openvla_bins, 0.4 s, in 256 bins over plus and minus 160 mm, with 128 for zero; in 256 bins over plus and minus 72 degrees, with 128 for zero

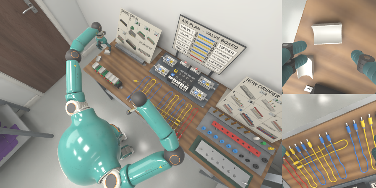R 4 107 836, 6 36 93, -51 -79 34, 126, tips 0 -75 146, 12 74 147, -12 74 147. L -319 -401 1216, 3 37 93, 96 26 -14, 65, tips 0 42 146, 12 -40 146, -12 -41 146. Base. Camera 1905, -6 -36 -93

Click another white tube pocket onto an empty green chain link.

128 128 128 128 128 128 255 128 128 128 128 128 128 128 128 128 127 129 147 128 126 123 131 128 128 128 128 128 128 128 128 128 128 128 128
